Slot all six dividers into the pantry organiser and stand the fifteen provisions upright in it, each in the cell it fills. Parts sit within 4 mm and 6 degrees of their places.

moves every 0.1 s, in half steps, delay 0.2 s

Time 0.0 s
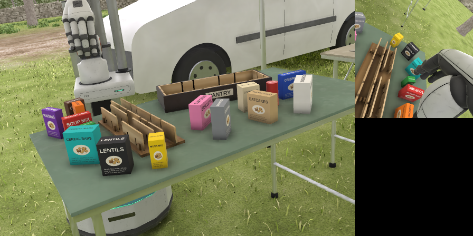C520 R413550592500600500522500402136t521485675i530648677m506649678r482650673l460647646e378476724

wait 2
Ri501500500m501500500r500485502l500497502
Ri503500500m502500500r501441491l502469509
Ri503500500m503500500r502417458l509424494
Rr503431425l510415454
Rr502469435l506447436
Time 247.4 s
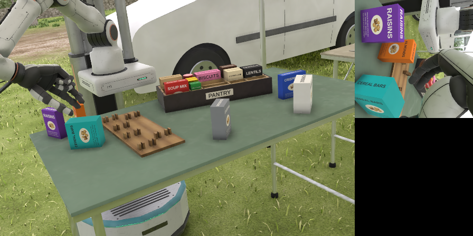C520 R400590542571570496506500600074t521519676i534614678m509614678r486557594l470555585e386497600

R503536503
R500536503
R500536503
R500534503
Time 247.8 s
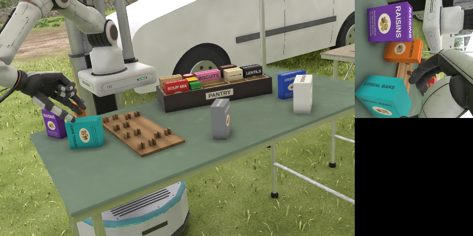C520 R400597542571570496506500600074t521519676i534614678m509614678r486557594l470555585e386501598

R501524501
R500516503
hold
hold
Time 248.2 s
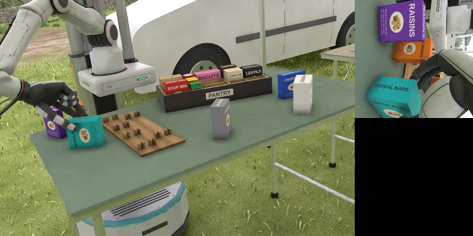C520 R400604542571570496506499600074t521519676i534614678m509614678r486557594l470555585e385504596

hold
Rt500505500i500497500m500497500
R501498501t500507500i500495500m500495500
Ri500494500m500494500
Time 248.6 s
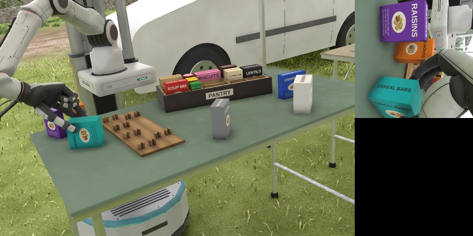C520 R400604542571570496506500600072t521520676i534613678m509613678r486557594l470555585e385504596

Rt500504500i500494500m500494500
Rt500503500i500494500m500494500
Rt500503500i500494500m500494500
Rt500503500i500494500m500494500
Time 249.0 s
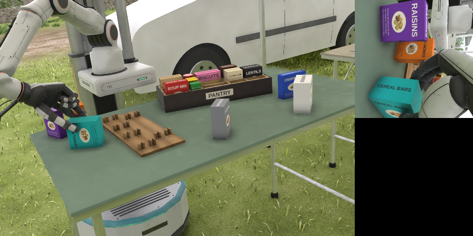C520 R400604542571570496506500600058t521526677i534605678m509605678r486557594l470555585e385504596

Rt500499500i499498500m500499500
Rt501507499i499496499m500497499r499501499l500500499
Rt501515498i499494499m500495498r500500496l501500496
R500496503t501520496i499491498m500492497r500500496l501501496
R500486503t501518497m500492497r500500496l501501496
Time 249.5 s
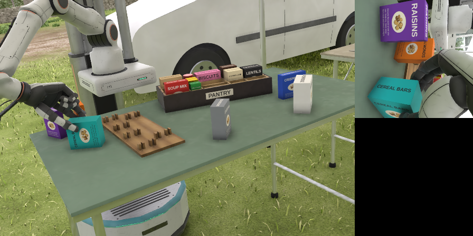C520 R400604542571570496506500600053t521528676i534602678m509602678r486557592l470555583e385504596

R501472501t501519496i499489497m500490497r500500496l501501496
R501454501499500501500t501518497i499489498r500500496
R503444503500500506500r500501496l500501497
R507450502501500516500r500501496l500501497
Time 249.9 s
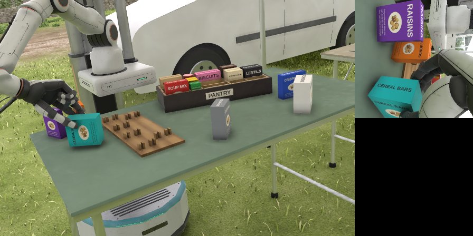C520 R400599542570571495507500600050t522529676i534601678m509601678r486557586l470557578e386501598

R513464502502500523500
R518480502503500530500t501519496r499501496l500501497
R518490502503500535500
R520492501502500537500
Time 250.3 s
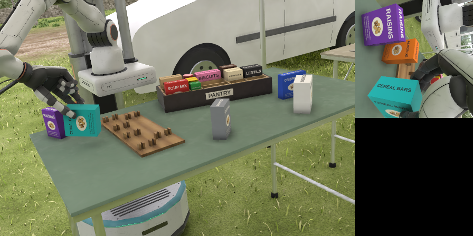C520 R401592542558582496507500600050t522529676i534601678m509601678r486558582l470558575e391493601

R520492501502500537500r500502499l500501499
R518494502502500537500
R518494502502500537500
R520494501503500535500r499502499
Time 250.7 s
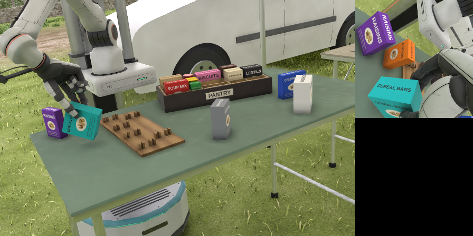C520 R404592542532595498507500600050t522529676i534601678m509601678r486560580l469559573e400488603

R520494501503500535500
R520496501502500537500
R521496502502500537500
R521498502502500537500
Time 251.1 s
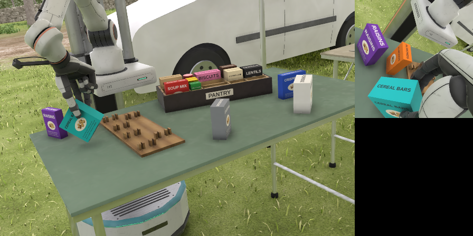C520 R407592541504600500507500600050t522529676i534601678m509601678r485561579l469560572e409487603

R520498501502500537500
R520500501502500537500
R520500501503500535500
R520500501502500537500
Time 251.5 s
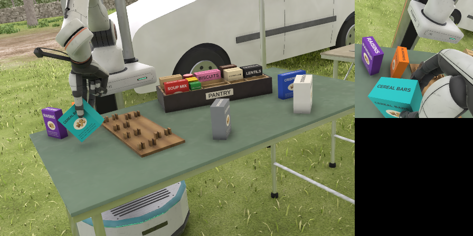C520 R410592541476597502507500600050t521529676i534601678m509601678r485561579l469560572e418490602

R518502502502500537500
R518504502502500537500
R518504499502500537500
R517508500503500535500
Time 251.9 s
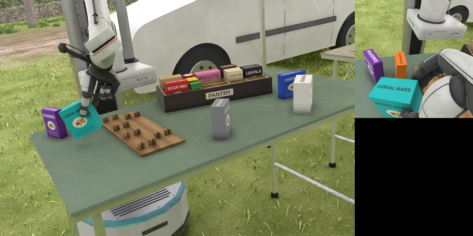C520 R412592541450586503507500600050t521529676i534601678m509601678r485561579l469560572e426497598

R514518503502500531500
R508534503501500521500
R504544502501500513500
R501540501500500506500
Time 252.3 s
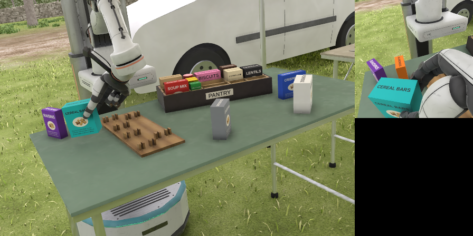C520 R415595541432573505507500600050t521529676i534601678m509601678r485561579l469560572e433507594

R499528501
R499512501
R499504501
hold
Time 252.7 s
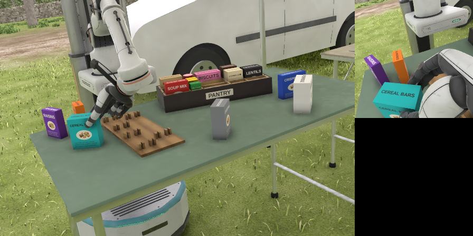C520 R415602541430571505507500600050t521529676i534600678m509601678r485561579l469560572e434513592

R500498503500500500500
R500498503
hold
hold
